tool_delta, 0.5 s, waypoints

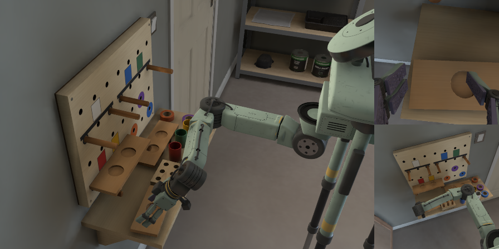R -113 1021 886, -57 80 16, 22 -4 98, 89. Base. Camera 1100, 1 60 80, 100 -2 0

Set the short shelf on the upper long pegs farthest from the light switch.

R489491515502493505500
